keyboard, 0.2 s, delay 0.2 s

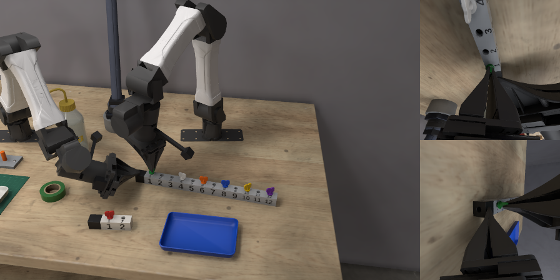R -191 678 832, 87 45 20, 44 -89 9, 0. L -145 663 829, -20 97 15, -62 -1 -78, 3. Camera 710, 1 57 82, 100 -1 0

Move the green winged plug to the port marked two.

L> q5 x3
